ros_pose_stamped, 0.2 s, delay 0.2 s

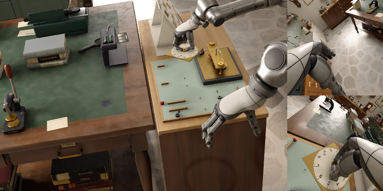R 630 -618 164, 0 2 -100, 97 -26 -1, 2, tips 18 38 122, 19 65 122, 7 49 68, -11 46 61. L 633 236 435, 0 0 -100, -100 0 0, 104, tips 9 10 133, 25 -112 135, 6 -113 135, -11 -113 131. Base. Camera 830 1005 1172, 1 -80 -60, -99 9 -13
right_pose: {position: {x: 0.6296, y: -0.6179, z: 0.1639}, orientation: {x: -0.794, y: -0.608, z: -0.005, w: 0.008}}
right_gripper: {position: 0.0023}
right_thumb: {thumb_x: 0.0177, thumb_y: 0.0382, thumb_z: 0.1219}
right_index: {index_x: 0.0190, index_y: 0.0647, index_z: 0.1225}
right_middle: {middle_x: 0.0067, middle_y: 0.0488, middle_z: 0.0681}
right_ring: {ring_x: -0.0107, ring_y: 0.0462, ring_z: 0.0606}
left_pose: {position: {x: 0.6331, y: 0.2361, z: 0.4349}, orientation: {x: 0.707, y: -0.708, z: -0.001, w: 0.001}}
left_gripper: {position: 0.1037}
left_thumb: {thumb_x: 0.0088, thumb_y: 0.0100, thumb_z: 0.1331}
left_index: {index_x: 0.0249, index_y: -0.1124, index_z: 0.1348}
left_middle: {middle_x: 0.0065, middle_y: -0.1126, middle_z: 0.1353}
left_ring: {ring_x: -0.0113, ring_y: -0.1133, ring_z: 0.1313}
base: {forward: 0.0000, left: 0.0000, turn_left: 0.000}

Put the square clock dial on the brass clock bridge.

right_pose: {position: {x: 0.5664, y: -0.6401, z: 0.1682}, orientation: {x: -0.705, y: -0.709, z: 0.000, w: 0.010}}
right_gripper: {position: 0.0000}
right_thumb: {thumb_x: 0.0217, thumb_y: 0.0652, thumb_z: 0.1079}
right_index: {index_x: 0.0239, index_y: 0.0411, index_z: 0.1083}
right_middle: {middle_x: 0.0067, middle_y: 0.0488, middle_z: 0.0680}
right_ring: {ring_x: -0.0107, ring_y: 0.0458, ring_z: 0.0607}
left_pose: {position: {x: 0.6331, y: 0.2362, z: 0.4348}, orientation: {x: 0.707, y: -0.707, z: -0.001, w: 0.001}}
